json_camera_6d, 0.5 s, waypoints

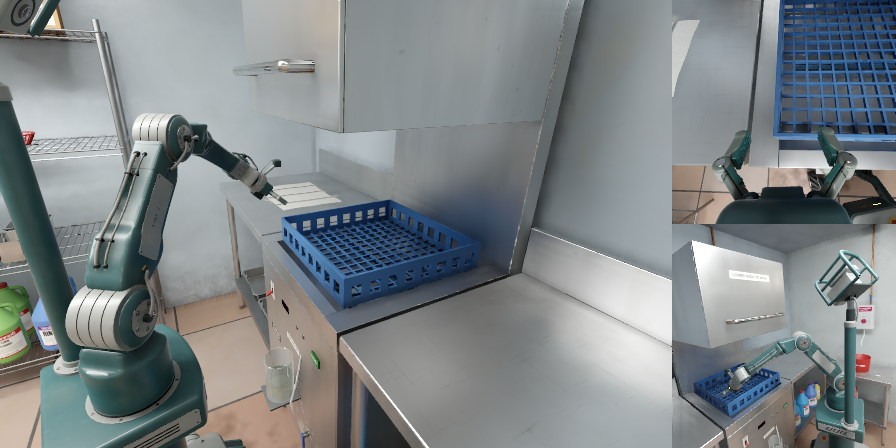R -190 -82 1212, 63 50 60, 51 33 -80, 70. Base. Camera 541, 1 -93 -38
{"arm": {"position": [-0.190, -0.082, 1.212], "rotation": [0.592, -0.804, 0.046, 0.507, 0.327, -0.798], "gripper": 0.070}, "base": [0.000, 0.000, 0.000]}

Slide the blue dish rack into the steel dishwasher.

{"arm": {"position": [-0.264, -0.066, 1.150], "rotation": [0.596, -0.801, 0.049, 0.503, 0.325, -0.801], "gripper": 0.070}, "base": [0.000, 0.000, 0.000]}
